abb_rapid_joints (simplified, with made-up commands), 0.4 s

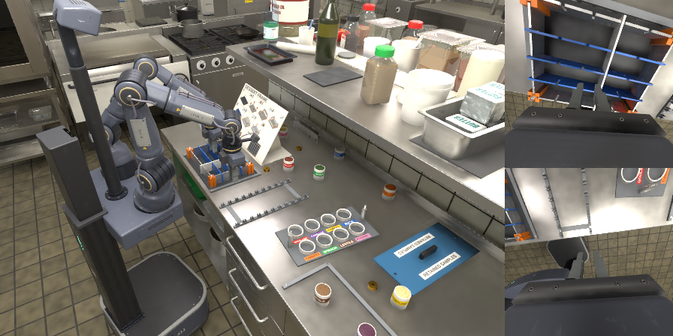R joints 75 -16 34 115 -6 65 -21, 260 -402 252, 1 0 -100, -29 -96 0, 18. L joints -39 51 -14 89 -9 51 28, 464 -19 107, 0 0 -100, -12 -99 0, 21. Torso joints 580. Base. Camera -381 -1156 1009, 57 58 -59, 71 -70 0
T_ROB_R: MoveAbsJ [74.7,-16.4,34.5,115.5,-6.3,64.8,-21.1], v10, fine, tool0;
T_ROB_R: g_MoveTo 18.0;
T_ROB_L: MoveAbsJ [-38.6,50.8,-13.7,89.4,-8.9,50.7,28.4], v10, fine, tool0;
T_ROB_L: g_MoveTo 20.9;
Set_torso [579.6];
Set_base [0.0,0.0,0.0];

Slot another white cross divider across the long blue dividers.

T_ROB_L: MoveAbsJ [-30.9,49.0,-20.1,86.9,-5.3,51.9,35.4], v300, fine, tool0;
